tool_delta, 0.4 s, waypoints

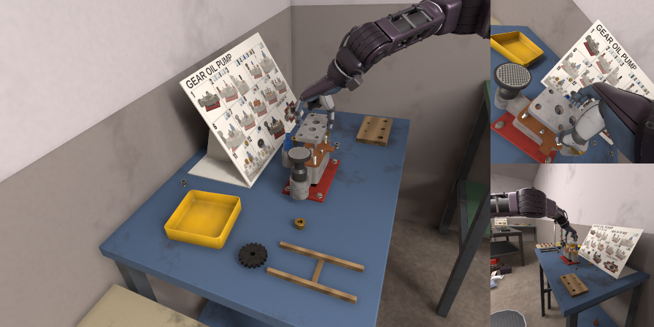R 123 370 669, 0 100 0, -91 0 42, 52, tips 13 5 105, 19 70 105, 5 70 105, -8 35 47, -18 35 42. Base. Camera 518, -6 57 82, 100 10 0

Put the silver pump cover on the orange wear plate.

R505499511500500500485t502534494i499483498m499482496r500500500l500500500 B500500500
